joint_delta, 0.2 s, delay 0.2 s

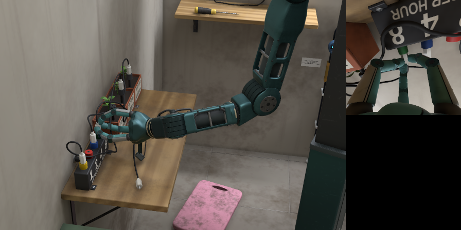R joints -49 2 85 -59 -62 24, 515 264 102, 94 34 -3, -22 67 71, 4, tips 0 -6 146, 17 10 152, -6 3 148. Torso joints 811. Base. Camera -303 1299 955, 41 -74 -53, -87 -49 2

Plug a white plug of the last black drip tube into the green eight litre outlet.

R502500508506494487533t500523483i456475458m534480464
